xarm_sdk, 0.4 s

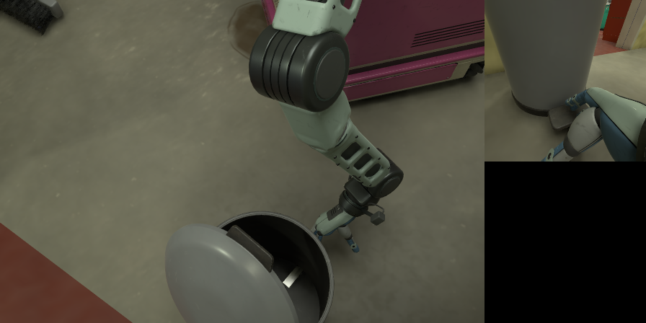R 753 -260 72, 57 -2 -82, -11 -99 -5, 81, tips 13 -11 103, 18 89 104, 3 90 105, -17 82 104, -26 87 86. Camera 1008 -420 1212, -42 0 -91, 19 98 -9
arm.set_servo_cartesian([753.5, -260.1, 72.1, -176.6, -34.9, -8.2])
arm.set_gripper_position(850)
arm.move_thumb(12.6, -10.8, 103.2)
arm.move_index(17.7, 89.0, 104.3)
arm.move_middle(2.9, 89.6, 105.0)
arm.move_ring(-17.3, 81.7, 104.4)
arm.move_little(-26.1, 87.4, 86.1)

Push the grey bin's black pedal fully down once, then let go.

arm.set_servo_cartesian([723.4, -236.8, 135.4, -176.4, -34.9, -8.3])
arm.move_thumb(12.5, -10.3, 103.3)
arm.move_middle(3.0, 89.7, 104.9)
arm.move_ring(-12.6, 90.2, 101.9)
arm.move_little(-23.7, 87.8, 85.8)
